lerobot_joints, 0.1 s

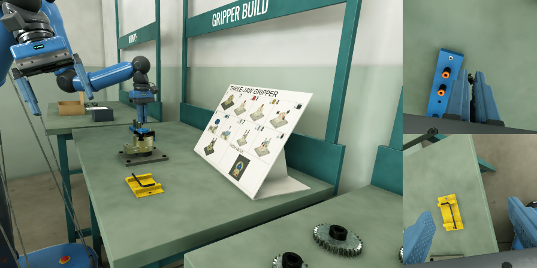R joints 26 -6 140 0 -110 -135, 392 -367 239, 38 -18 -91, -88 -36 -30, 94. L joints -9 7 103 -1 -110 132, 467 154 104, 0 1 -100, -84 -54 0, 9. Torso joints 805. Base. Camera 640 -897 305, 8 97 -24, 100 -7 3
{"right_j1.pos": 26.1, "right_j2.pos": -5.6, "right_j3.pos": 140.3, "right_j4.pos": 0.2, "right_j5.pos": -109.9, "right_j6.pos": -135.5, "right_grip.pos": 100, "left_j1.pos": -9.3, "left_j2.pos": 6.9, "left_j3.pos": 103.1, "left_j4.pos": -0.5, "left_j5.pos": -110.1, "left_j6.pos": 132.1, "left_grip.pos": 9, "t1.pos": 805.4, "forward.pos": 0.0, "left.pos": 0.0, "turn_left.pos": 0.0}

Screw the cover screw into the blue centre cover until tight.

{"right_j1.pos": 26.1, "right_j2.pos": -5.6, "right_j3.pos": 140.3, "right_j4.pos": 0.2, "right_j5.pos": -109.9, "right_j6.pos": -135.5, "right_grip.pos": 100, "left_j1.pos": -15.5, "left_j2.pos": 10.3, "left_j3.pos": 101.1, "left_j4.pos": 0.0, "left_j5.pos": -111.3, "left_j6.pos": 141.0, "left_grip.pos": 0, "t1.pos": 805.4, "forward.pos": -0.1, "left.pos": 0.1, "turn_left.pos": 0.0}
